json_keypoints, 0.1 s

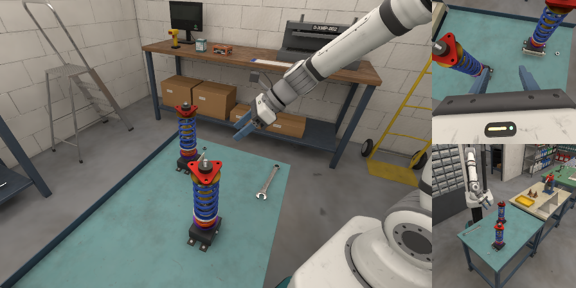R 508 80 316, 41 50 -76, 76 -65 -1, 58. Camera 112 446 652, 66 -47 -59, -56 -82 3
{"arm": {"points": [458.4, 20.3, 407.3, 477.9, 105.4, 316.1, 537.6, 54.5, 315.2]}}

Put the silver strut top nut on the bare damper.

{"arm": {"points": [503.2, -12.8, 382.3, 521.5, 75.2, 293.7, 582.9, 26.4, 292.6]}}
